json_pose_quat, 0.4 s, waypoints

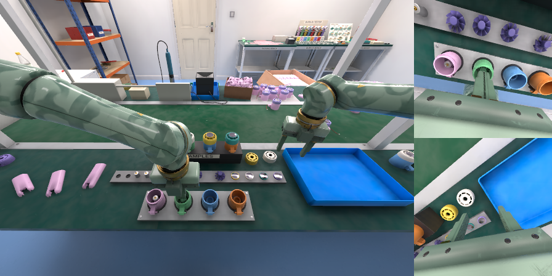R 568 -298 94, -1 0 -100, -34 -94 0, 66. L 422 74 64, -1 0 -100, 0 -100 0, 1. Base. Head 0 42. Camera 232 0 455, 74 0 -67, 0 -100 0
{"right": {"position": [0.568, -0.298, 0.094], "rotation": [0.001, -0.985, 0.173, 0.004], "gripper": 0.066}, "left": {"position": [0.422, 0.074, 0.064], "rotation": [0.002, 1.000, -0.002, -0.004], "gripper": 0.001}, "base": [0.000, 0.000, 0.000], "head": [0.001, 0.734]}

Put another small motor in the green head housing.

{"left": {"position": [0.421, 0.075, 0.044], "rotation": [0.002, 1.000, -0.007, -0.003], "gripper": 0.000}, "head": [0.017, 0.732]}
